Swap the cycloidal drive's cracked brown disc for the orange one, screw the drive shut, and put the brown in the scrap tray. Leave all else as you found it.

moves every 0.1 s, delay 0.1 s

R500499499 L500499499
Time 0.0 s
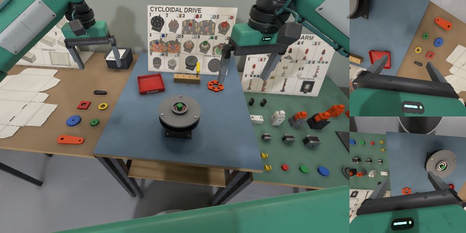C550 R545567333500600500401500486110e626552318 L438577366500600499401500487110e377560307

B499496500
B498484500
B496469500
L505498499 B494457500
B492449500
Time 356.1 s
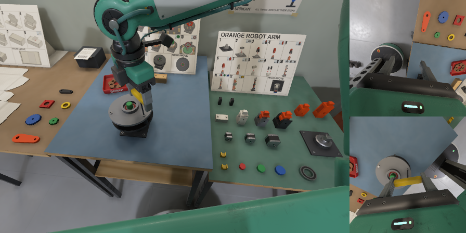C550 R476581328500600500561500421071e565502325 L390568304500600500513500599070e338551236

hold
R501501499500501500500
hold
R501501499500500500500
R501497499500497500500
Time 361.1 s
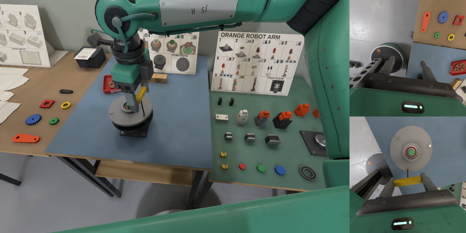C550 R476581329500600500533500594071e568521336 L390568304500600500513500599070e338551236

R501505500501560501500e498481491
R501505500501560501500e498482491
R501505500501559501500e497482491
R501505499501559501500e496481490
R501505499501559501500e495480489
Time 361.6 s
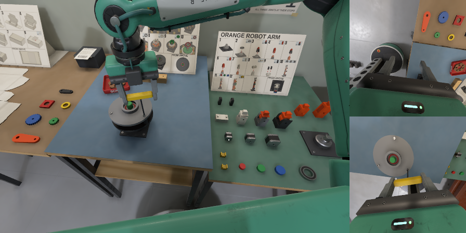C550 R476581329500600499599500512071e567511331 L390568304500600500513500599070e338551236

R500504499501559501500e493480488
R501503499500560500500e491477485
R501501499500555500500e489473481
R501501499501534500500
R501501499501512500500
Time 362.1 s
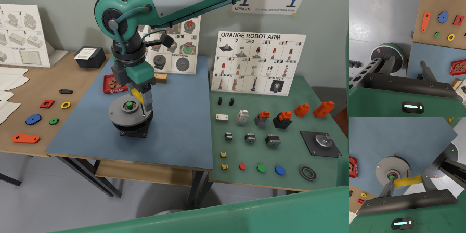C550 R476582328500600499560499420071e564498322 L390568304500600500513500599070e338551236

hold
hold
R501497499500497500500
R501494499500489500500
R501494500500470500500
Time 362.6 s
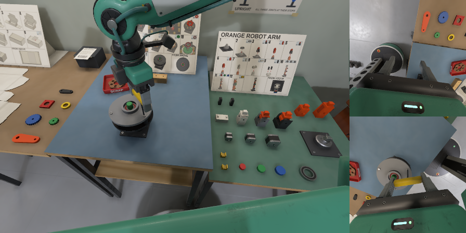C550 R476581328500600500560500420071e564496321 L390568304500600500513500599070e338551236

R501497500500451500500
R501500500500443499500
R501500500500442499500
R501499500500442499500e503521513
R502499500500442500500
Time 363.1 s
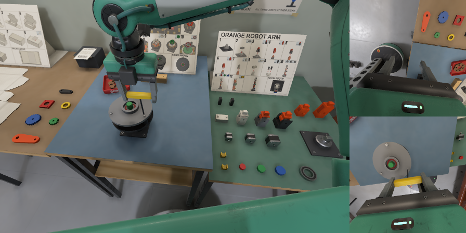C550 R476580328501600499599499514071e567508329 L390568304500600500513500599070e338551236

R501500499500442500500
R501500499500441500500
R501500499500441499500e500518509
R501500499500442499500
R501499498500442500500
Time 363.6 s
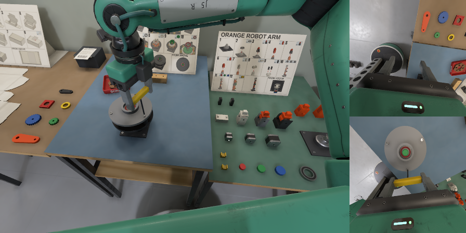C550 R476580329501600500530500595071e568519334 L390568304500600500513500599070e338551236

R501499499500442500500
R501500499500442499500e498516506
R501500498500442499500
R501499498500442500500
R501499499500441500500
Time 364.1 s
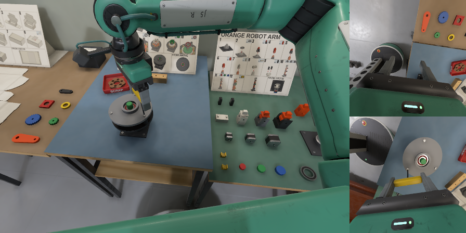C550 R476580328500600500436500577071e568527337 L390568304500600500513500599070e338551236

R501500499500441499500e497513504
R501500499500442499500
R501499498500442499500
R501499499500441500500
R501500499500441500500
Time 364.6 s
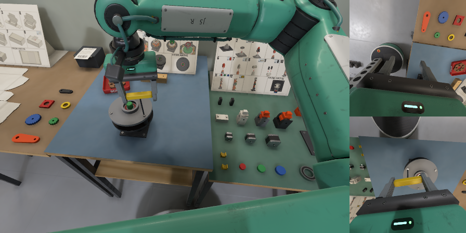C550 R476580328500600500403500475071e567535340 L390568304500600500513500599070e338551236

R502500499500442499500
R501500499500442499500e496509502
R501500499500446500500
R501503499500467500500
R501506499
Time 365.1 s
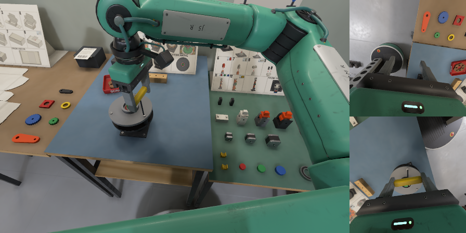C550 R476580328500600500472499404071e566542341 L390568304500600500513500599070e338551236

R501504499501504500500
R501504499500514500500
R501504500500532501500
R501502500500549501500
R501502499500557501500e502490498
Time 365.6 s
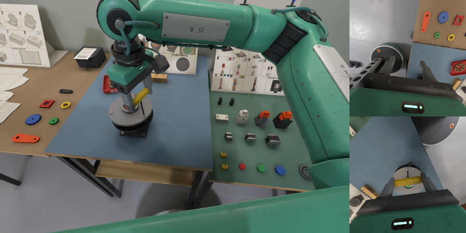C550 R476581328500600500445500417071e566542341 L390568304500600500513500599070e338551236

R501502500500560501500
R501502500500560500500
R501502500500559500500
R501502500501559501500e501485496
R501502500501559501500
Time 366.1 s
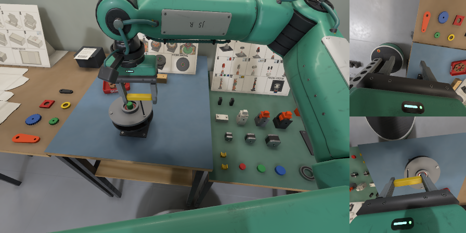C550 R476581328500600500401500513071e567536340 L390568304500600500513500599070e338551236

R501502500501559501500
R501502500501560500500
R501502501501559500500e500486496
R501502501501559501500
R502502501501560501500e501484494
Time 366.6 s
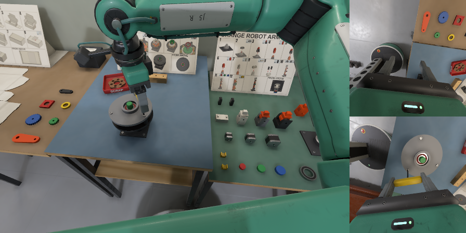C550 R476581329501600499467501594071e568528338 L390568304500600500513500599070e338551236

R502502501501560501500
R502502501501559500500
R501502501501559500500e498481493
R501502500501559500500
R502502500502560500500
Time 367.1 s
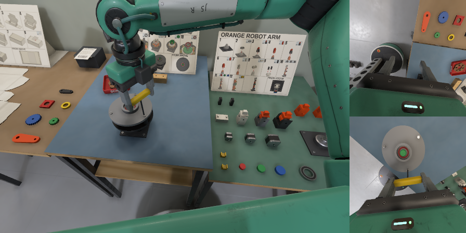C550 R476582329500600498570501571071e568519334 L390568304500600500513500599070e338551236

R502502500501560500500
R501502500501559500500e496479489
R501501499501559500500
R501501499501559500500
R501501499501559501500
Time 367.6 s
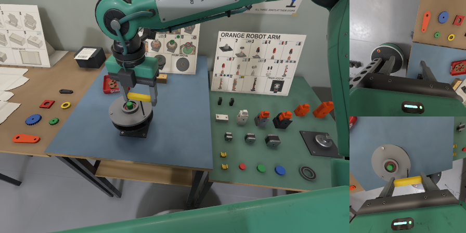C550 R476582328500600499595500468071e567508329 L390568304500600500513500599070e338551236

R501501499501555501500e493478485
R501501499500534500500
R501501499500512500500
hold
hold
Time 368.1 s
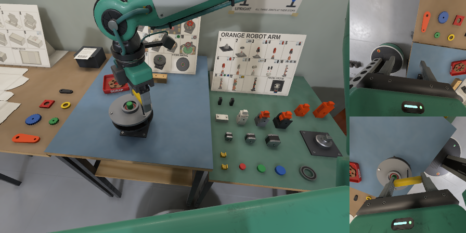C550 R476582328500600500557500418071e565499323 L390568304500600500513500599070e338551236

R501497499500497500500
R501494499500489500500
R501493499500470500500
R501497500500452500500
R502500501500444499500
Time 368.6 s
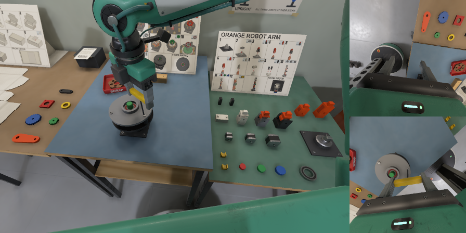C550 R476580328500600500581500441071e566501325 L390568304500600500513500599070e338551236

R501500500500442499500
R501499499500441500500e502520512
R501499499500441500500
R501499500500442499500
R501500500500442499500
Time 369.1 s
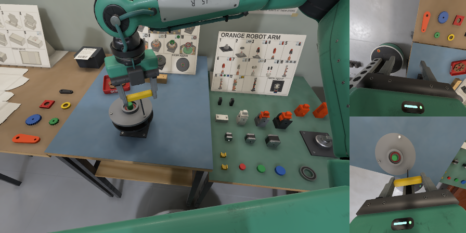C550 R476580328500600500589500546071e568513332 L390568304500600500513500599070e338551236

R501500499500442500500
R501500499500441500500e500518507
R501499499500441500500
R500499498500442499500
R501500498500442499500
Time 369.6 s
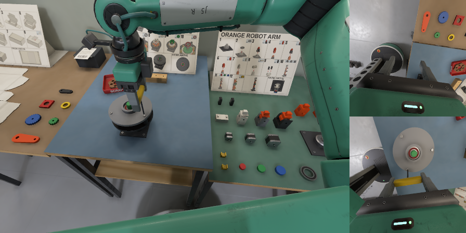C550 R476580329500600500497500600071e568523336 L390568304500600500513500599070e338551236

R501500498500442500500e498515505
R501499499500442500500
R502499499500441499500
R501500499500442499500
R501500498500442500500
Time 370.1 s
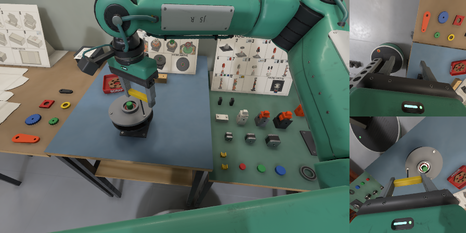C550 R476580329500600500409500541071e567532339 L390568304500600500513500599070e338550236

R501499499500441500500e498512503
R501499499500441499500
R501499499500442499500
R501500499500442499500
R502500499500441500500
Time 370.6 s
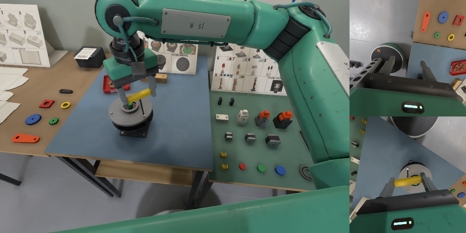C550 R476580329500600500423500436071e566540341 L390568304500600500513500599070e338551236

R502501499500445500500
R501503499501467500500
R501505499
R501504499500503500500e500500500
R501502499500513500500e502498500
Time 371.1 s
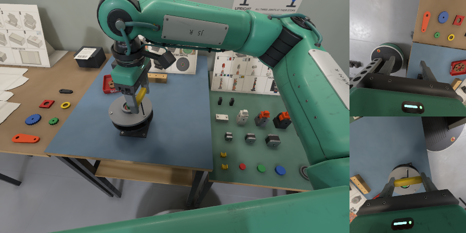C550 R476581329500600500474500404071e566545342 L390568304500600500513500599070e338551236

R501502499500529500500
R501502499500544501500
R501502500500550501500e501491498
R501502500500551501500
R501502500500552501500
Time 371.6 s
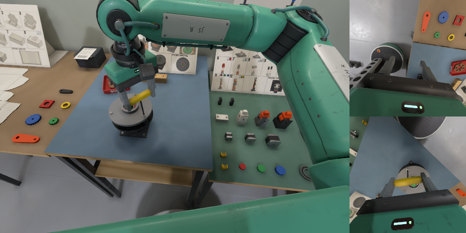C550 R476581328500600500420500440071e566541341 L390568304500600500513500599070e338550236

R501502500500549501500
R501502500500532501500
hold
R501502499501504500500
hold
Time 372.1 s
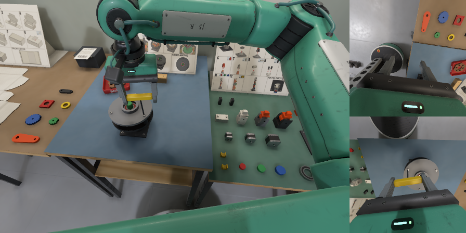C550 R476581328500600500400500490071e567538341 L390568304500600500513500599070e338551236

hold
R501502500500521500500
R501502500500541500500e501491498
R501502500501548501500
R501502500501545501500
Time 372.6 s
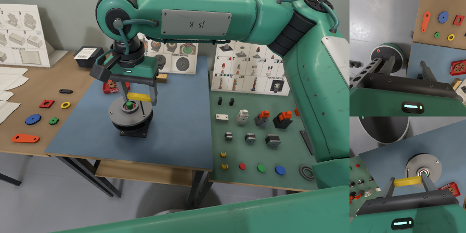C550 R476581328500600500406500535071e567535340 L390568304500600500513500599070e338551236

R501502500501529500500
R501502500501513500500
hold
hold
R501501499501494500500
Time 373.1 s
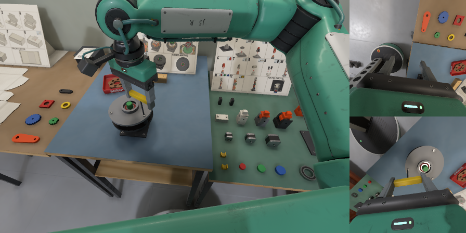C550 R476581328500600500417500556071e567534340 L390568304500600500513500599070e338551236

R501500499501485500500
R501497499501487500500
R501493499500494500500
R501488500500500500500
R502485502500504501500
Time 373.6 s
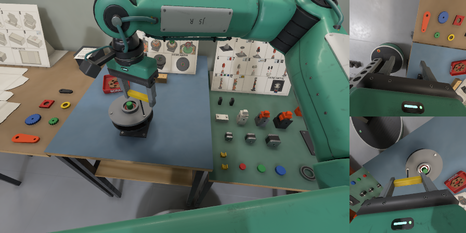C550 R476579328501600500409500542071e567534339 L390568304500600500513500599070e338550236

R503484513500509501500
R505485528500513500500e505493498
R507489540500516500500e505494498
R507493547501519500500e504498499
R507496550501520500500e501501500
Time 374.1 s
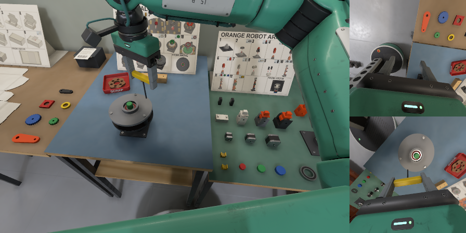C550 R478573342500600500421500561071e569530338 L390568304500600500513500599070e338550236

R508498550501519500500e498502501
R508499549501519501500e496502501
R508501550501520501500
R507503550501520500500
R507504549501519500500
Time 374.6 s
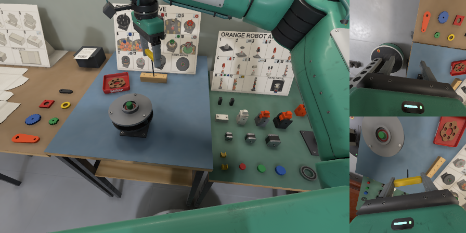C550 R482573370500600499449501586071e568531339 L390568304500600500513500599070e338551236

R507507549501519500500
R507510548501519500500
R507514545502519500500
R506517540502518500500
R505520532501515500500
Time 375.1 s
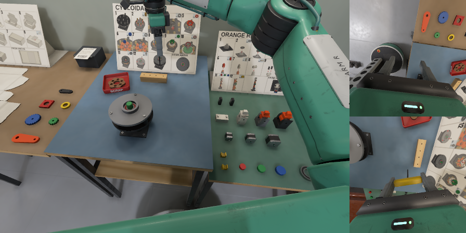C550 R485579397501600499483501599071e558535340 L390568304500600500513500599070e338550236

R504523524501513500500
R503524516501512500500
R502522509501510500500
R502519504501507500500
R501515501501505501500
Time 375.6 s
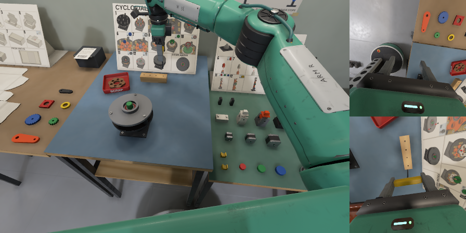C550 R486592407501600500507500600071e551543341 L390568304500600500513500599070e338550236

R501510499
R501506499
R501502499
hold
hold
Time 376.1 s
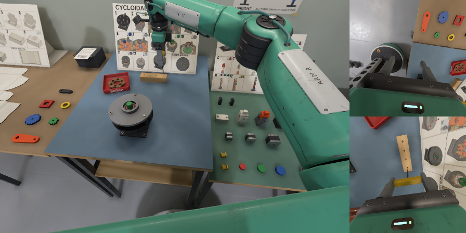C550 R486596407500600500510500600071e552545341 L390568304500600500513500599070e338550236

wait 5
R501503498
R500508498
R501510499
R501508499
R501505499
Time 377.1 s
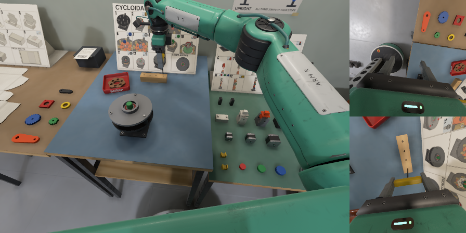C550 R486600407500600500509500600071e552547341 L390568304500600500513500599070e338550236

R501503499
R501502499
R501502499
R501502499
R501502498
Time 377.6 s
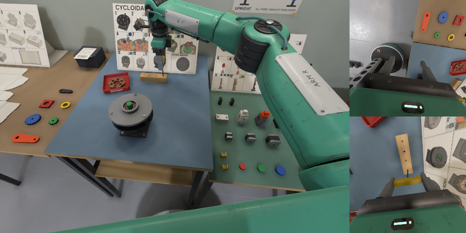C550 R486602407500600500510500600071e552548342 L390568304500600500513500599070e338550236

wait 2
R501499499
hold
R501500499
R501503499
R501507499
R501510499
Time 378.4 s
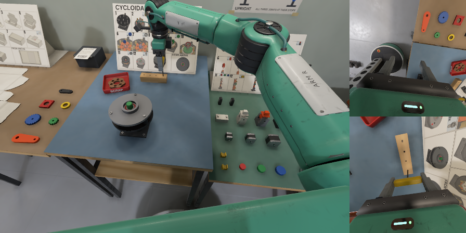C550 R486603407500600500510500600071e552548342 L390568304500600500513500599070e338550236

R501510499
R501508499
R501505498
hold
R501500499500500500521
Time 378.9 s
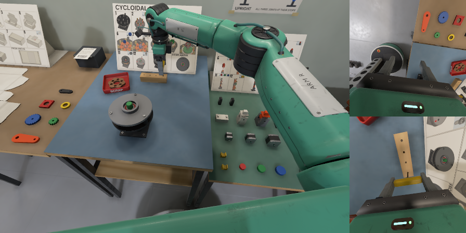C550 R486608407500600500510500600071e553551342 L390568304500600500513500599070e338550236

R501499499
hold
hold
hold
hold
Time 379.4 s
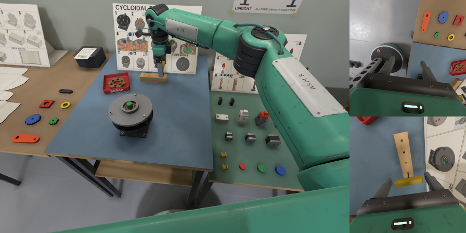C550 R486608407500600500510500600092e552551342 L390568304500600500513500599070e338550236

hold
hold
hold
R501493499
R501485499
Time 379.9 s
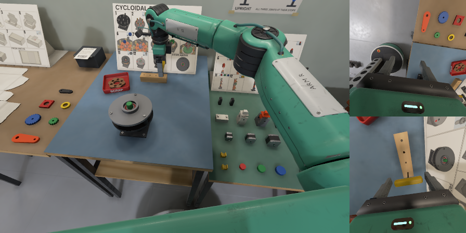C550 R486608407500600500510500600092e552551342 L390568304500600500513500599070e338550236

R501472498
R501462497
R501455493
R500454488
R500458480
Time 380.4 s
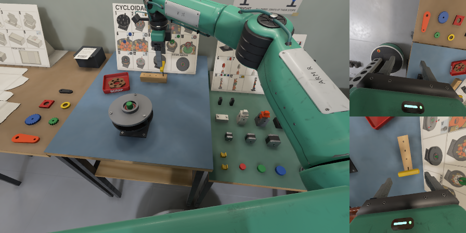C550 R486592406500600500509500600092e552543341 L390568304500600500513500599070e338550236

R498466472
R498477470
R499488472e513490498
R500496480
R500499487
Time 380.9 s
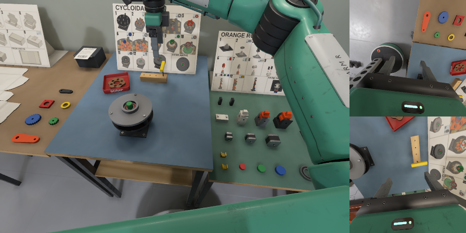C550 R485577393501600501509499600092e560533339 L390568304500600500513500599070e338551236

R500499493
hold
hold
hold
hold
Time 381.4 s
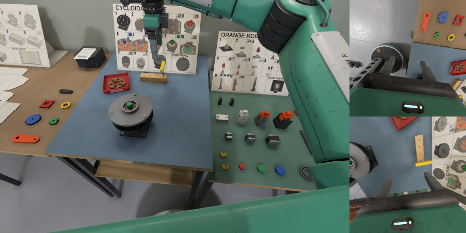C550 R484576390501600500509500600092e561533339 L390568304500600500513500599070e338551236

hold
hold
hold
hold
hold
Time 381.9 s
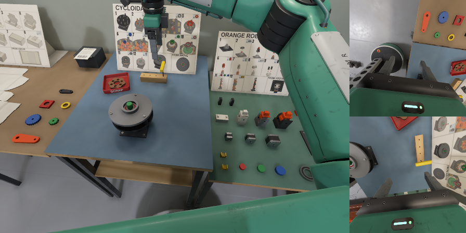C550 R484576390501600500509500600092e561533339 L390568304500600500513500599070e338551236

done
